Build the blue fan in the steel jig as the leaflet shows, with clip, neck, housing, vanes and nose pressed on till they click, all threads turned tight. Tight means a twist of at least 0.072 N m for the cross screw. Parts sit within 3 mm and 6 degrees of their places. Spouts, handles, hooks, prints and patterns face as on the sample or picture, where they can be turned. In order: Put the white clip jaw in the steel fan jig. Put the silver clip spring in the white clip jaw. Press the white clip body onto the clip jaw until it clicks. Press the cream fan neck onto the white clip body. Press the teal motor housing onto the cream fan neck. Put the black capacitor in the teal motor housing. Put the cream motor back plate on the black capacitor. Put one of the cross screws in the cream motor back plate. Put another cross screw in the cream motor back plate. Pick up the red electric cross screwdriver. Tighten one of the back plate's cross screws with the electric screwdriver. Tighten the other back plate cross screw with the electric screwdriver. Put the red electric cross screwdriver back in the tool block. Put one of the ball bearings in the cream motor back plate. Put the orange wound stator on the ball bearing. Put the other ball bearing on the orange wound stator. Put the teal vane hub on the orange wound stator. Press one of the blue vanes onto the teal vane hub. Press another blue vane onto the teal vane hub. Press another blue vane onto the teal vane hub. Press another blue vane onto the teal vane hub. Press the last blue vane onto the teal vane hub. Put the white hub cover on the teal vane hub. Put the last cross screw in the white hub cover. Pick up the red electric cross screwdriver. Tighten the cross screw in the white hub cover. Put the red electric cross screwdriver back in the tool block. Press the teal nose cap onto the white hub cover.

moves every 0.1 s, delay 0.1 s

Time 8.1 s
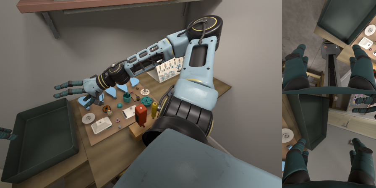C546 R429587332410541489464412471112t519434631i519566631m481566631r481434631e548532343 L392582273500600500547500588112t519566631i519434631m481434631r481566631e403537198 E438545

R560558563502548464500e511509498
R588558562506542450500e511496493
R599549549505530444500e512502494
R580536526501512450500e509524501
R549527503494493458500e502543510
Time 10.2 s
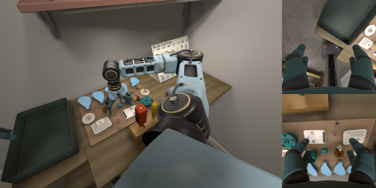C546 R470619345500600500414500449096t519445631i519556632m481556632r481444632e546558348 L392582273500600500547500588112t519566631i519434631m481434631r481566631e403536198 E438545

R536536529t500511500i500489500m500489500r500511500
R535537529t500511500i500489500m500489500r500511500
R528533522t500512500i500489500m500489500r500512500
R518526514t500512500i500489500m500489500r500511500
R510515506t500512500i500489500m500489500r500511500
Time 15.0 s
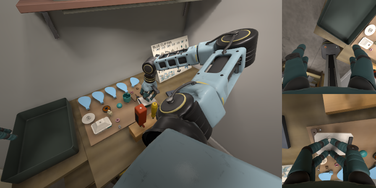C546 R513626368500600500410500455001t518493630i519510631m481509631r481492630e569536329 L392582273500600500547500588112t519566631i519434631m481434631r481566631e402537198 E438545

R563502523500504499500
R563501523500504499500
R563501523500505499500
R563501522500505499500t501512495i500480490m500481491r500518491
R564502523500504499500
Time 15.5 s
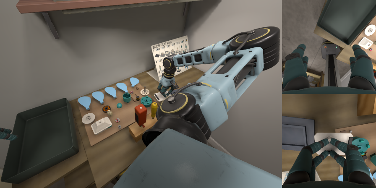C546 R540628379500600499408500461001t518493630i519510631m481509631r481492630e574534322 L391582273500600500547500588112t519566631i519434631m481434631r481566631e402537198 E438545

R564502523501504499500
R562505522501504499500
R558509521501504499500
R548514518500503499500
R532518512500502499500
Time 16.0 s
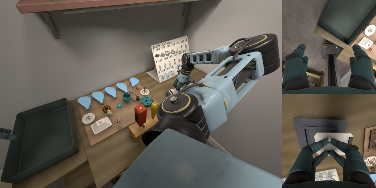C546 R567630389500600499406500467001t518493631i519510631m481509631r481492631e576539322 L391582273500600500547500588112t519566631i519434631m481434631r481566631e402537198 E438545

R518516506
R507510502
hold
hold
hold
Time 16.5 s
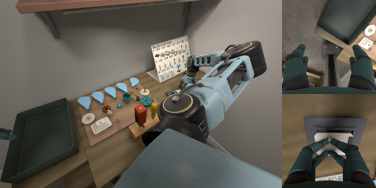C546 R576636392501600499405500469001t518493631i519510631m481509631r481492631e575544325 L391582273500600500547500588112t519566631i519434631m481434631r481566631e402537198 E438545

hold
hold
R500499499501500500500
R499501497503500500500
R499503496506500499500
R498503495506500499500
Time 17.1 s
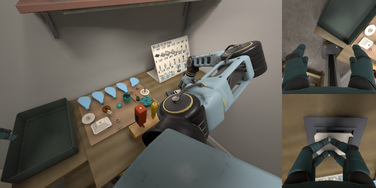C546 R576636392501600500405501469001t518493631i519510631m481509631r481492631e575543325 L391582273500600500547500588112t519566631i519434631m481434631r481566631e402537198 E438545

R499503496505500499500
R499502497
R500503498
R500502498
R499501497
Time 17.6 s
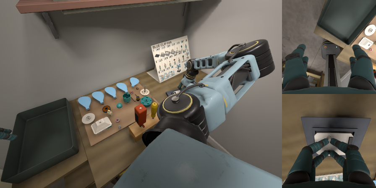C546 R575638392502600506405504469001t518493631i519510631m481509631r481492631e576542323 L391582273500600500547500588112t519566631i519434631m481434631r481566631e402537198 E438545

R499501496499500501500
R499503497497500501500
R500505499496500501500
R501505501495500502500
R501505501496500502500
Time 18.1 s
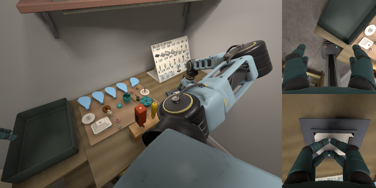C546 R575639391501600503405502469001t518493631i519510631m481509631r481491631e576543324 L391582273500600500547500588112t519566631i519434631m481434631r481566631e402537198 E438545

R501505501497500501500
hold
R500501499
R500499499
hold
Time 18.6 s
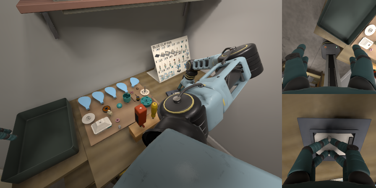C546 R575641392500600499405500469001t518493631i519510631m481509631r481491631e574546327 L391582273500600500547500588112t519566631i519434631m481434631r481566631e402537198 E438545

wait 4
Rt500507497i500487494m500488494r500511495
Rt500501499i500498499m500498499r500502499
Rt500498500i500502500m500502500r500498500
Rt500496500i500504500m500504500r500496500
Rt500493500i500506500m500506500r500494500
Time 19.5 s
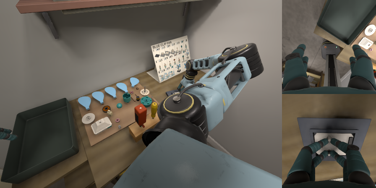C546 R575641392500600499405500469005t518491631i519512631m481510631r481490631e574546327 L391582273500600500547500588112t519566631i519434631m481434631r481566631e402537198 E438545

Rt500493500i500506500m500506500r500493500
Rt500496500i500502500m500504500r500496500
Rm500501500r500499500
hold
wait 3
R500489498
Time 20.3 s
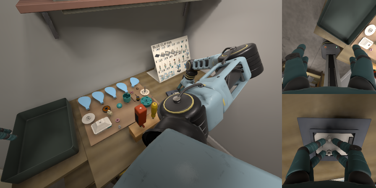C546 R575641392500600499405500469015t518484631i519516631m481516631r481484631e574546326 L391582273500600500547500588112t519566631i519434631m481434631r481566631e402537198 E438545

R499480498
R491475496501499500500
R479476495500496500500t500496500i500504500m500504500r500496500
R461482492500488500500
R445488489500479500500
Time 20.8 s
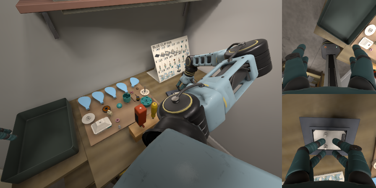C546 R571633391500600500406500466018t518483631i519517631m481517631r481483631e576542324 L391582273500600500547500588112t519566631i519434631m481434631r481566631e402537198 E438545

R433493487500472500500
R427496485500468501500
R426498482500466501500
R426498479500466501500
R427498476500466501500
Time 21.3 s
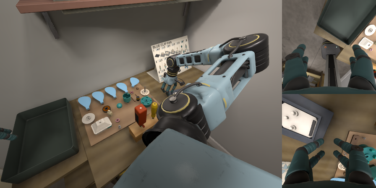C546 R541631385501600500429501430023t518480631i519519631m481519631r481481631e574539325 L391582273500600500547500588112t519566631i519434631m481434631r481566631e402537198 E438545

R428498473500466501500
R430498469500466501500
R432498466500466501500
R434498461500466500500
R437498457500466500500
